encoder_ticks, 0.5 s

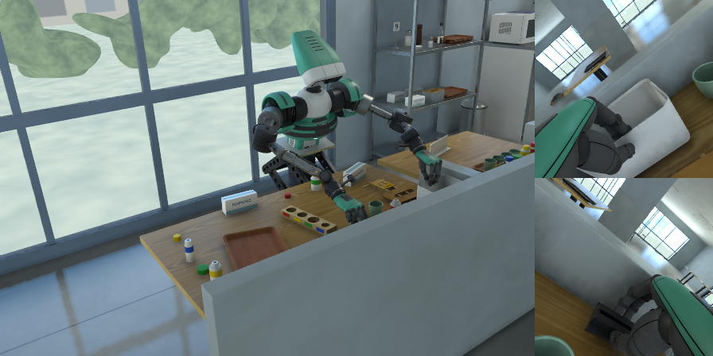R joints 99 48 -105 67 47 -22 56, 767 -329 53, 37 0 -93, 93 0 37, 19, tips 15 28 124, 24 62 126, 6 63 126, -10 42 56, -22 41 51. L joints 73 36 -61 90 29 -60 50, 701 124 83, 27 -5 -96, -96 7 -27, 0, tips 17 -41 123, 25 -54 126, 7 -53 124, -10 -43 56, -22 -42 51. Torso joints 161. Base. Camera 1889 -1398 913, -78 48 -39, 54 84 -6
3178,2594,851,2814,2577,1801,2688,19,15,28,124,24,62,126,6,63,126,-10,42,56,-22,41,51,2880,2452,1354,3067,2378,1370,2612,0,17,-41,123,25,-54,126,7,-53,124,-10,-43,56,-22,-42,51,161,0,0,2048

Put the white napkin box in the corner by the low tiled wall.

3179,2594,851,2813,2580,1802,2685,5,16,42,120,23,55,123,5,55,122,-11,42,56,-22,41,51,2904,2425,1356,3006,2451,1342,2557,0,24,-70,108,19,-35,118,5,-37,114,-10,-43,55,-22,-42,51,161,0,0,2048
